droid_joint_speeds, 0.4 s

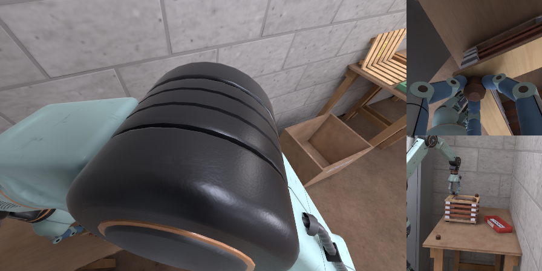R joints -67 27 91 -10 58 119, 200 485 185, 0 0 -100, 68 -73 0, 24, tips 0 -20 146, 18 10 146, -17 10 146. Torso joints 242. Base. Head -13 53. Camera 47 194 681, 59 -13 -80, -22 -98 0

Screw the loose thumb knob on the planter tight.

[-0.01, 0.00, 0.00, -0.02, 0.00, -0.02, 0.84, 0.000, -0.021, 0.008, 0.028, 0.015, 0.013, -0.026, 0.018, 0.010, 0.000, 0.000, 0.000, 0.000, 0.00, 0.00]
